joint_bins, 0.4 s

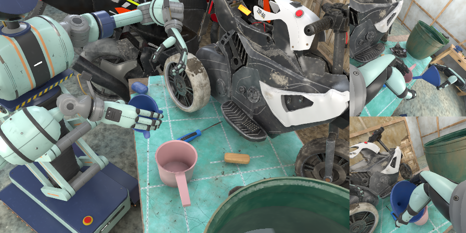R joints 82 37 -68 113 -120 51 -83, 546 45 315, -3 81 -58, 100 7 4, 96, tips 15 -14 122, 21 108 123, 4 108 124, -12 106 122. L joints 68 77 -43 116 110 -61 73, 485 237 353, -8 -88 -48, -95 -8 31, 56, tips 15 -11 124, 21 -81 125, 4 -82 125, -12 -82 122. Torso joints 198. Camera 1019 -464 931, -42 60 -68, 81 58 1

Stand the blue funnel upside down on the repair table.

88 151 154 157 100 90 170 246 128 128 128 128 128 128 128 128 128 128 128 128 107 123 124 143 125 179 164 113 128 124 128 128 132 128 128 133 128 128 132 128 128
